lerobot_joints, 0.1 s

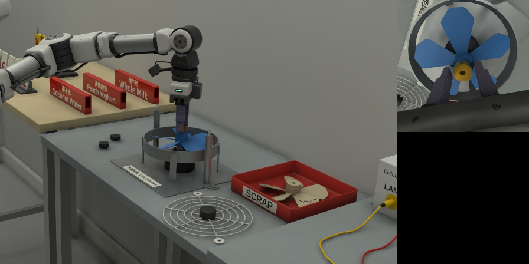R joints -10 100 79 89 80 101 167, 685 -315 123, 0 0 -100, 92 38 0, 37. Torso joints 543. Camera -665 -1216 667, 80 50 -33, 55 -84 5
{"j1.pos": -9.9, "j2.pos": 100.2, "j3.pos": 79.3, "j4.pos": 88.5, "j5.pos": 79.7, "j6.pos": 101.0, "j7.pos": 166.9, "grip.pos": 34, "t1.pos": 542.6}

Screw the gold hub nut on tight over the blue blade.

{"j1.pos": -9.9, "j2.pos": 100.5, "j3.pos": 79.6, "j4.pos": 88.5, "j5.pos": 79.4, "j6.pos": 100.7, "j7.pos": 161.4, "grip.pos": 34, "t1.pos": 542.6}
